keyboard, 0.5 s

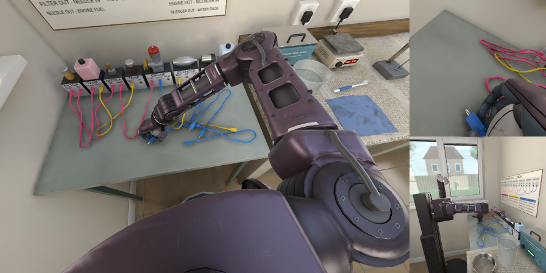R -206 521 259, -4 98 -19, -98 0 19, 12, tips 14 22 90, 14 57 91, 5 36 62, -9 34 56, -18 33 50. Base. Head -19 62. Camera 526, 0 88 47, 100 0 0

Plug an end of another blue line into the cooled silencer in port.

> f2 x6 thumb 0 4 0 index 0 -5 0
